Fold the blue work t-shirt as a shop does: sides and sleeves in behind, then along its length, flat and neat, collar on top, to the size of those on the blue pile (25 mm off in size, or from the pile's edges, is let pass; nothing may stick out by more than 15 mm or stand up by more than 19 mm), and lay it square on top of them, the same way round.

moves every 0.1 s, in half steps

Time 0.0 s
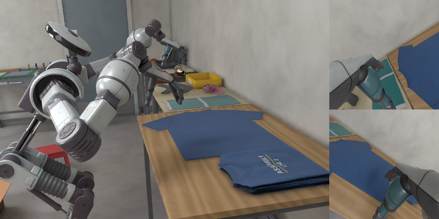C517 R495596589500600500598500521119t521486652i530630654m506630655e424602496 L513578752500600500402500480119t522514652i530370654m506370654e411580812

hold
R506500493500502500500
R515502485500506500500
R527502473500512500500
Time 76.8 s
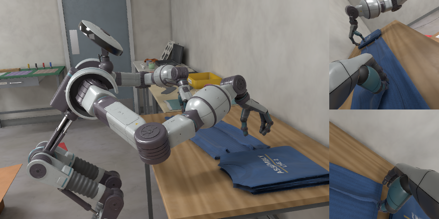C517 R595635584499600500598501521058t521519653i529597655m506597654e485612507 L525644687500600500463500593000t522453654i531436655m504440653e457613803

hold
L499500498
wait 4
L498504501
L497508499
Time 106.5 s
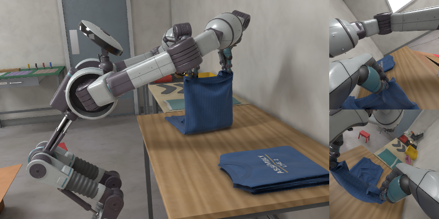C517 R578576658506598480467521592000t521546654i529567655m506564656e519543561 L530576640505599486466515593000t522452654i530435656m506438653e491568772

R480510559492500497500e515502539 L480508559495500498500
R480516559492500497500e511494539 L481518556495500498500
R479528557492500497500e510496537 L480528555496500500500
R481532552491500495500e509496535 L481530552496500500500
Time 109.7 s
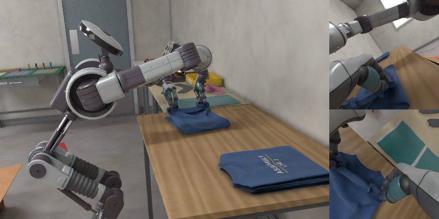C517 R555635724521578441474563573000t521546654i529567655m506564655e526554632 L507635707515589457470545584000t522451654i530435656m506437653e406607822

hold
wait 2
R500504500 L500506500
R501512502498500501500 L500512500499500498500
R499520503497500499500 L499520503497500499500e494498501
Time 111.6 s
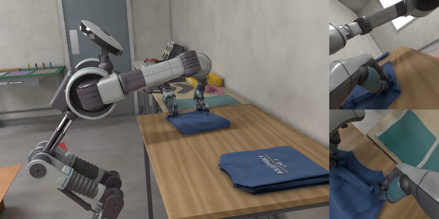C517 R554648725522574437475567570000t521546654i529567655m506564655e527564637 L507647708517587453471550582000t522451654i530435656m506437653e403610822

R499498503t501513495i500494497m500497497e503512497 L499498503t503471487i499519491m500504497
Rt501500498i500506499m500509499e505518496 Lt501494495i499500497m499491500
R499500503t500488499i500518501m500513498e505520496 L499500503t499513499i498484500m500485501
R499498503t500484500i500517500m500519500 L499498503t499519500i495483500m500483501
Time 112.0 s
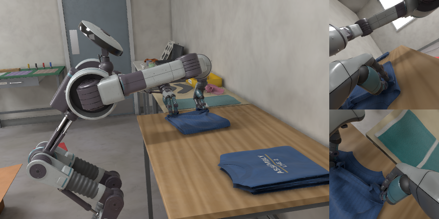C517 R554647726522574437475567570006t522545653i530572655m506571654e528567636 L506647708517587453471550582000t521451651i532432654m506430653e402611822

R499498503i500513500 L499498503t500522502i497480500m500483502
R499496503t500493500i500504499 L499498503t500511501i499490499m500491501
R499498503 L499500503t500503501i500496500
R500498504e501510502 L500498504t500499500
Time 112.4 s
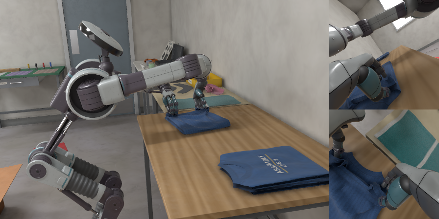C517 R554647726522574437475567570033t521532653i530585654m506584655e528567637 L506647709517587453471550582035t521470653i529414654m506415654e402610823

Re503516501 Lt500498500i500502500
R499498503e503516501 L499498503i500501500
Re503516497 L499500503
hold
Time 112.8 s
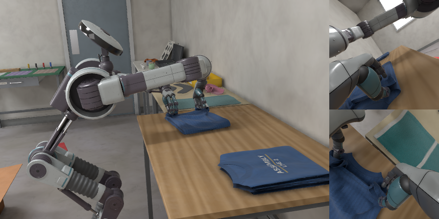C517 R554646727522574437475567570033t521531653i530585654m506585655e528571636 L506646710517587453471550581033t521468653i530416655m506415654e401609823

L500500500
hold
hold
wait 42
R500500500503500501500
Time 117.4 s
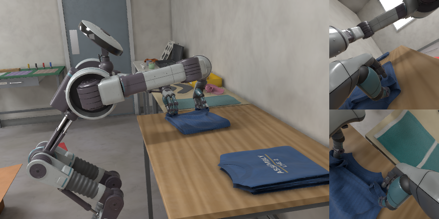C517 R554646727522574437475567570033t521531653i530585654m506585655e528571636 L506646710517587453471550582033t521468653i530416655m506415654e401609823

R500500500512500503500 L499500498508500503500
R501500497523500507500 L501500497515500504500
R504500494529500511500 L502500495518502505500
R503502492532500512500 L503500497518500507500
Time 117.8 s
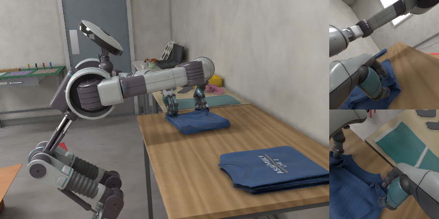C517 R554647727518585450471553580033t521531653i530585654m506585655e531574628 L506646709514591462470540586033t521468653i530416655m506415654e404609822

R502502495531500510500 L501502497518500507500
R502502495531500510500 L501502497518500507500
R502500495529500511500e509530437 L501500497518500505500
R502502495529500511500 L501500497518500505500
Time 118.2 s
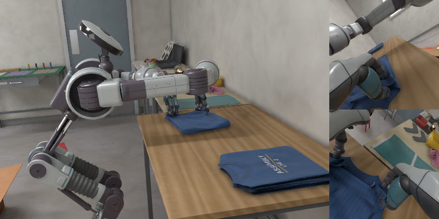C517 R554647727511595470468532589033t521531653i530585654m506585655e534581613 L506647709509596474468527591033t521468653i530416655m506415654e410608822

R500500504524500509500 L497500503516500506500
R497502512518500507500 L495500513516500506500
R494500516516500506500 L495498518515500504500
R492500517516500506500 L495498518515500504500e513486499
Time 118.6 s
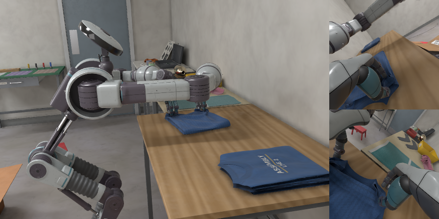C517 R553648730505599484466517593033t521531653i530585654m506585655e534587607 L505647712505599486467515593033t521468653i530416655m506415654e414607821

R494498516518500505500 L494498516515500504500e511484500
R496498515516500506500 L495498518513500505500
R495500518511502504500 L494500520511500504500
R492502526505500502500 L491500524
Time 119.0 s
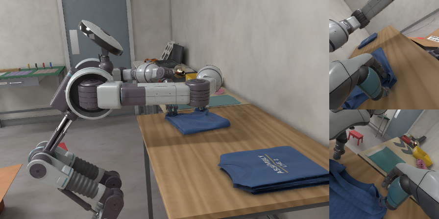C517 R551647734502600493467507594033t521531653i530585654m506585655e534592605 L503647717502600494466506594033t521468653i530416655m506415654e415605822

R489500529504500500500 L490498526503500501500
R490498526e499498513 L491498528503500501500
R491498524503500501500e499496518 L492498526503500503500
R491496524503500501500e499498518 L493496523
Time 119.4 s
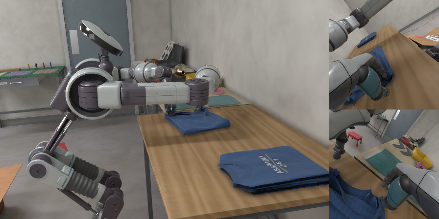C517 R549647740501600495466505594033t521531653i530585654m506585655e534592609 L501646723501600496466504594033t521468653i530416655m506415654e410603823

R493482523503500501500e499492518 L493484523
R494468520 L492470521497500499500
R494456520 L493460518497500497500
R492458517 L493458518497500499500
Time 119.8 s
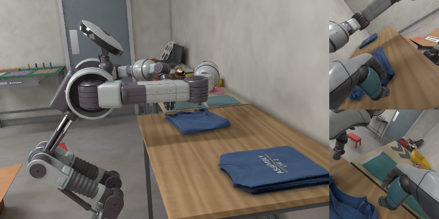C517 R547640744501600496466504594033t521531653i530585654m506585655e534590613 L500640727503600494466506594033t521468653i530416655m506415654e405600824

R498450505 L493450510497496499500
R504442494503500501500e500470491 L496444502497492499500
R505436487e501468487 L497440497498490501500
R505436487503500501500e500472485 L495440498498488501500
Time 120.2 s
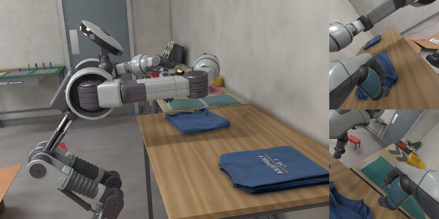C517 R548627743501600498466502594033t521531653i530585654m506585655e534584613 L499627727503600493461508592033t521468653i530416655m506415654e403596824

R504438489503500501500e500474489 L495440498498488501500
R503442492503500501500e499476492 L495444498500490500500
R502464495e499486492 L497464499500494500500
R501490497e500496500
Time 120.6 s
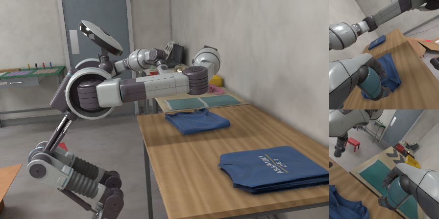C517 R548618742500600499466501594033t521531653i530585654m506585655e534579611 L497618727504600493455508589033t521468653i530416655m506415654e402594824

hold
hold
hold
hold
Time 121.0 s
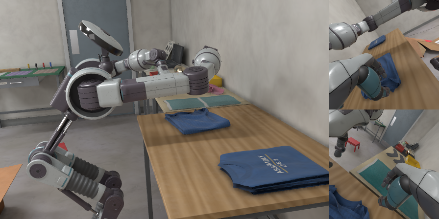C517 R548618742500600499466501594033t521531653i530585654m506585655e534579611 L498618727504600493455508589033t521468653i530416655m506415654e402594824

R505500487503500501500t500502500i500498500m500498500
R511500471t500504499m500498499
R518498452503500501500t500502500i500499500m500498500e502504455
R521498443505500502500t500502500i500499500e502508445
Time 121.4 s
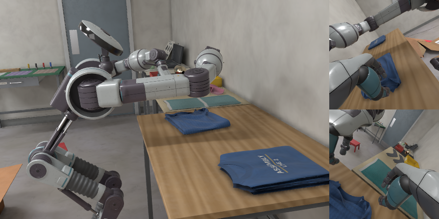C517 R551618735500600501466499594029t522534653i530583654m506583654e534580605 L498618727504600492455508589033t521468653i530416655m506415654e402594824

R525498432505500502500t500506499i500496499m500498499e500514430
R528500424506500504500t499500500i500499500m500499500e499518428
R529500422506500504500t500499500e495518425
R529500422505500502500m500501501
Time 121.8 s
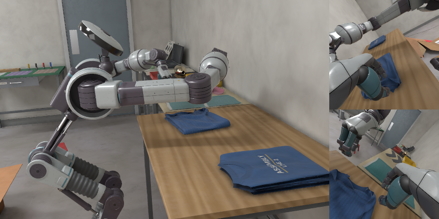C517 R557618719498600506467493594026t521535653i530581654m506582654e534584590 L498618727504600492455508589033t521468653i530416655m506415654e402594824

R527500422505500502500
R527500422506500504500e489520435
R526502421509500505500e486520430
R528504420509500505500e483526433
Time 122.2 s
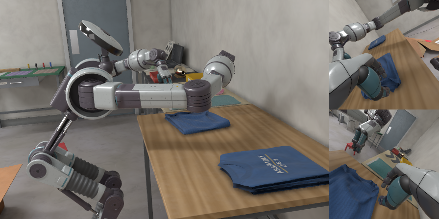C517 R563618702496599512467487594028t521534653i530582654m506582655e532588575 L498618727504600492455508589033t521468653i530416655m506415654e402594824

R528508420509500505500e483526437
R527504422508500503500e479524437
R524510421508500503500e481524443 L500500500
R525510423509500505500e477524443
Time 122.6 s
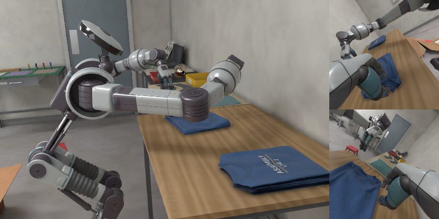C517 R568619686493598519467480592028t521534653i530582654m506582655e528594561 L498618727504600492455508589033t521468653i530416655m506415654e402594824

R526514421509500505500e476526445
R526512421510500502500e478522451
R524514421508500503500e476522451
R523514424509500505500e476520456
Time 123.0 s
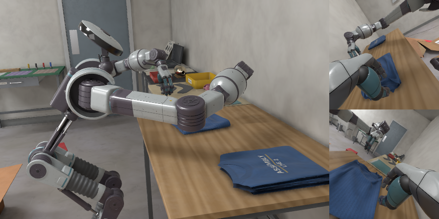C517 R574622669491596526468472591028t521534653i530582654m506582655e522599549 L498618727504600492455508589033t521468653i530416655m506415654e402594824

R523514429509500505500e479516463
R520514436508500503500
R515512450505500502500
R510510463503500501500
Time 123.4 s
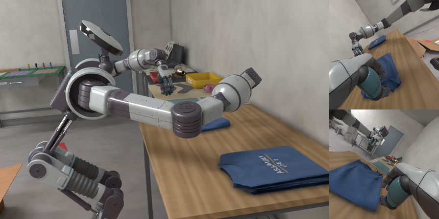C517 R578625656489594532469466589028t521534653i530582654m506582655e518603542 L498618727504600493455508589033t521468653i530416655m506415654e402594824

R505504482
hold
hold
hold
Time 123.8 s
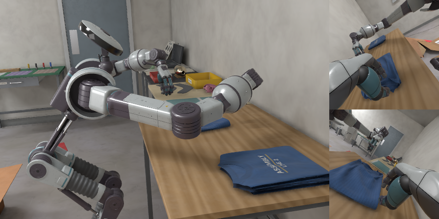C517 R578625655489594532469466589028t521534653i530582654m506582655e517604541 L498618727504600493455508589033t521468653i530416655m506415654e402594824

hold
L502500499499500498500
L506502499499498498500
L513502499498494496500
L520504496498492495500
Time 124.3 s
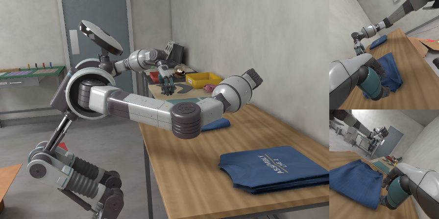C517 R578625655489594532469466589028t521534653i530582654m506582655e517604541 L500618727506599492453510588033t521468653i530416655m506415654e402594824

L526504495498490495500
L532504494495486493500e501498502
L537504495493484490500
L543502494492484486500
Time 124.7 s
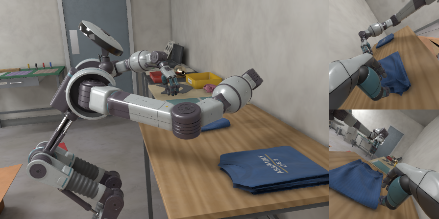C517 R578625655489594532469466589028t521534653i530582654m506582655e517604541 L508619726512599489445516582033t521468653i530416655m506415654e404594824

L548502494491482484500
L551500493491480484500
L555498491487480482500e505502498
L558494487484482479500e505500498
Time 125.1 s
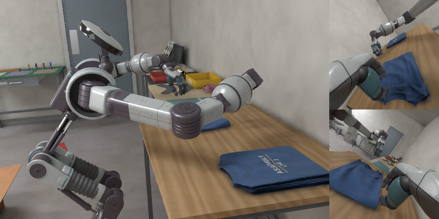C517 R578625655489594532469466589028t521534653i530582654m506582655e517604541 L520619724526595484437529572033t521468653i530416655m506415654e405595824

L557490486483482477500e503502501
L554486485482484475500e504506500
L550480480480488474500e504508500
L546478475477492473500e506510499
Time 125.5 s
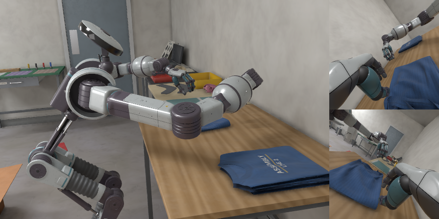C517 R578625655489594532469466589028t521534653i530582654m506582655e517604541 L532615719543586474437549560033t521468653i530416655m506415654e407596824

L537474470474496472500e506510499
L528472466474500470500e506508499
L517470460472506471500e506510499
L502468451472514471500e510510498
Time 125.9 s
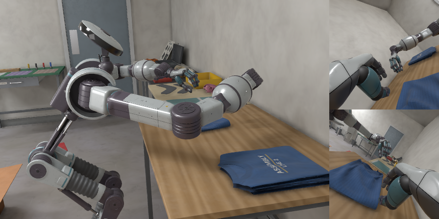C517 R578625655489594532469466589028t521534653i530582654m506582655e517604541 L538608711559569458450572549033t521468653i530416655m506415654e409598823

L488470444473520473500e515516495
L472470436475528474500e519518494
L456472425479536472500e526514495
L435468408482546469500e540510491
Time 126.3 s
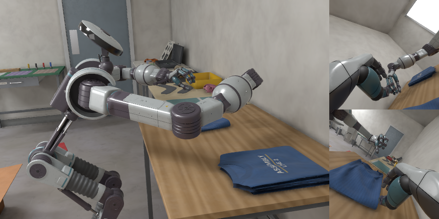C517 R578625655489594532469466589028t521534653i530582654m506582655e517604541 L531601695559549435477587544033t521468653i530416655m506415654e413601822

L420466400485554467500e555508486
L406468393493560464500e570500484
L393470388498566457500e589494478
L386472391504568455500
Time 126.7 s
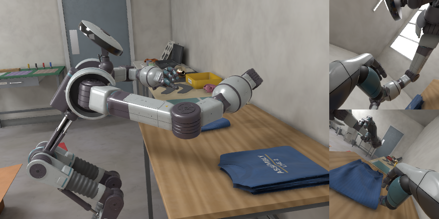C517 R578625655489594532469466589028t521534653i530582654m506582655e517604541 L509593671536532412523588541033t521468653i530416655m506415654e428602819

L385482402508568453500
L387492417510566454500e607464459
L391504432512564453500e604456454
L396514448515562454500e598446450
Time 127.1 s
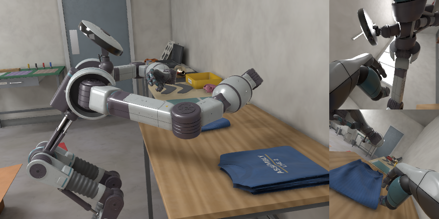C517 R578625655489594532469466589028t521534653i530582654m506582655e517604541 L484593654504533406567569527033t521468653i530416655m506415654e449596811

L402526462516562458500e594442445
L409536477519562459500e587436444
L422544491522560460500e581432440
L434548503525558463500e575428436
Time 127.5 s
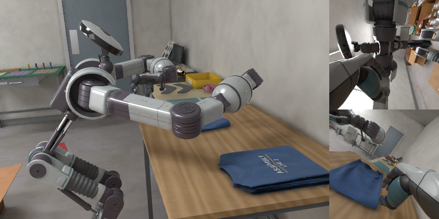C517 R578625655489594532469466589028t521534653i530582654m506582655e517604541 L464602650477549416590543500033t521468653i530416655m506415654e467584800

L447550515526556464500e566424436
L460550524528554466500e560422432
L472548530529552467500e555424427
L485544535530550469500e547426433
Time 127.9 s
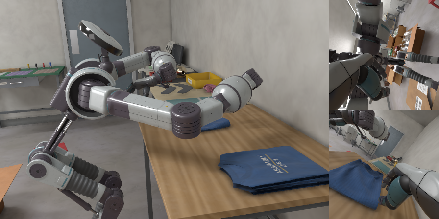C517 R578625655489594532469466589028t521534653i530582654m506582655e517604541 L455614657463571440593523470033t521468653i530416655m506415654e479569787

L497538538531548471500e542426431
R500500500 L505532541532544473500e534426433
L512526541532540473500e527428433
L518520540531538475500e523434437
